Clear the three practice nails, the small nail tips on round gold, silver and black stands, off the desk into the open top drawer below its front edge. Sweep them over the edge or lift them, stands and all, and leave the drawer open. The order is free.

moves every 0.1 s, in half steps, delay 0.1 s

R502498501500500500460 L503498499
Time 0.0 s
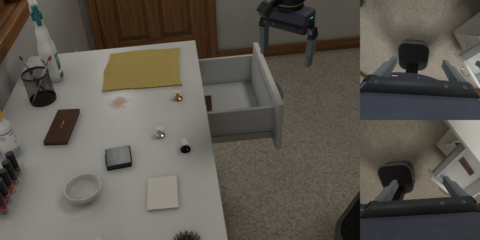C537 R551627481500600500427500568110e596515517 L599605425500600500427500568110e671517415

R488504507500508500460
R466512519500520500460
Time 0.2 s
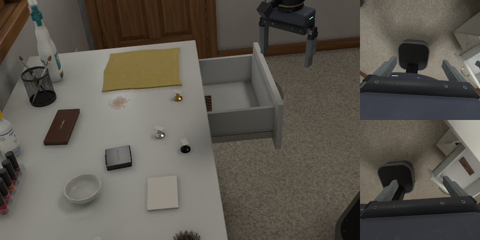C537 R551627482500600500427500568110e596515517 L599605425500600500427500568110e671517415

R446520529500530500500
R433524536500536500460
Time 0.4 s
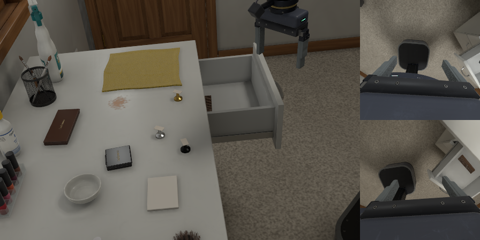C537 R546629484500600500433500574099e594516516 L599605425500600500427500568110e671517415

R428524538499538502460 L504500502
R425526539501540503473
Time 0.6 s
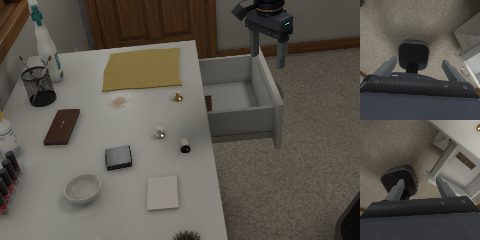C537 R539632488501600500443501582070e590518514 L599605425500600500427500568110e671517415

R428526538502540501500
R427526540500540500500
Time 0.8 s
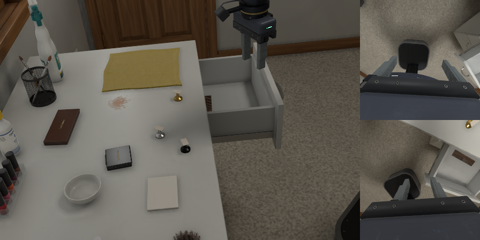C537 R531635492500600500456500590050e585521513 L599605426500600500427500568110e671517415

R425524539499540502500
R428524538499540502500
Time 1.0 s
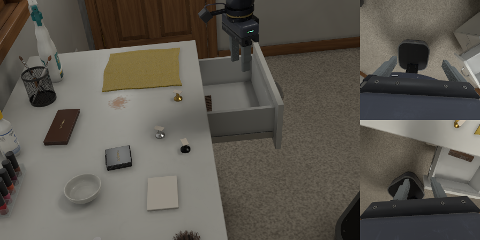C537 R523638496501600500469500595050e579524511 L599605426500600500427500568110e671517415

R428524538501540503500
R425526539502540501500 L503498499
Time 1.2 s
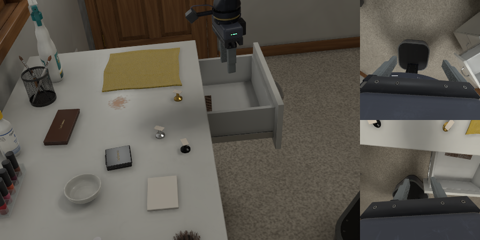C537 R516640499501600500483500598050e574528510 L599605426500600500427500568110e671517415

R425526539500540500500
R428526538499538502500
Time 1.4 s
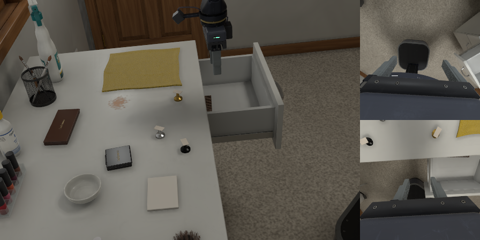C537 R507643503501600500497500600050e569533509 L599605425500600500427500568110e671517415

R430528537499540502500
R430530537501540503500
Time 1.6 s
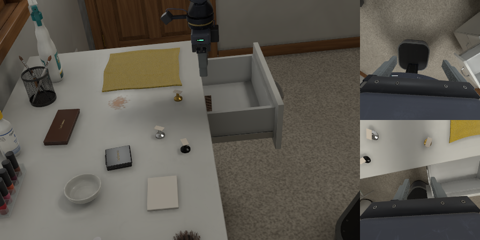C537 R500646507501600500511500599050e563538508 L599605425500600500427500568110e671517415

R429536536502540501500
R432540533500538500500
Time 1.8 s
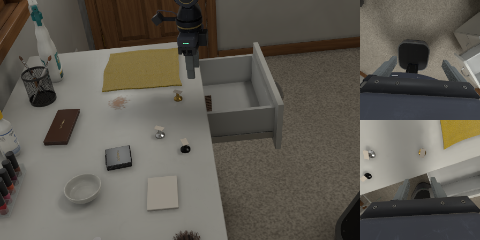C537 R492650511500600500525500597050e559545508 L599605425500600500427500568110e671517415

R446546529499536502500
R463546522501532503500
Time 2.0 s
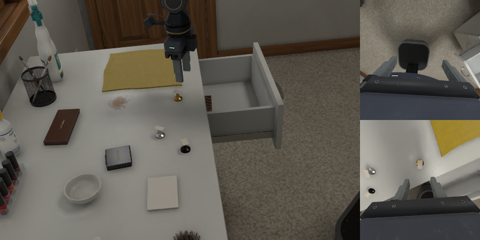C537 R487653514501600500535500594050e553553508 L599605425500600500427500568110e671517415

R481532511501520503500
R494514504499508502500
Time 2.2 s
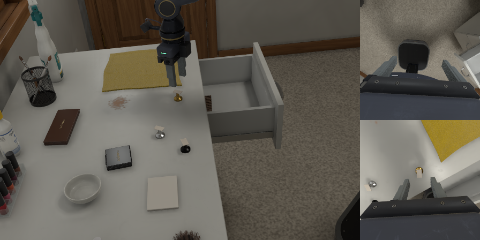C537 R482659516501600500548500588050e550560508 L599605425500600500427500568110e671517415

R499500502499502502500
hold
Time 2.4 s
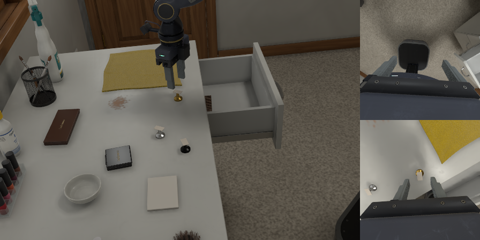C537 R481660517500600500549500587050e549562509 L599605425500600500427500568110e671517415

R503498499
R505512498
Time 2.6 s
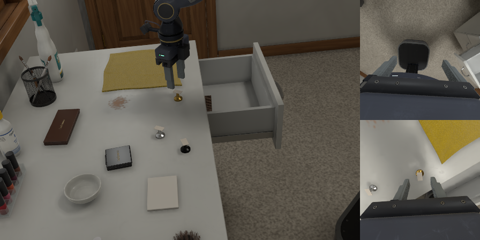C537 R481660517500600500549500587050e549562509 L599605425500600500427500568110e671517415

R505532498
R504548497
